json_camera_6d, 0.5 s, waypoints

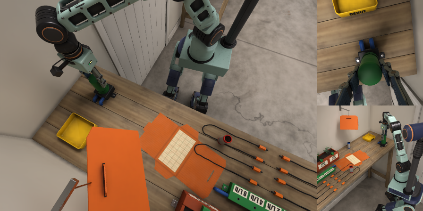R -268 -108 642, 2 35 94, -91 -37 16, 50. Base. Camera 668, -3 -34 -94
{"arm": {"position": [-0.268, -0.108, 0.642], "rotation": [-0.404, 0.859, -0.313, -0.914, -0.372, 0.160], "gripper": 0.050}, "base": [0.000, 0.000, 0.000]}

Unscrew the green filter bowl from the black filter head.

{"arm": {"position": [-0.268, -0.108, 0.641], "rotation": [0.608, 0.740, -0.288, -0.794, 0.575, -0.198], "gripper": 0.042}, "base": [0.000, 0.000, 0.000]}
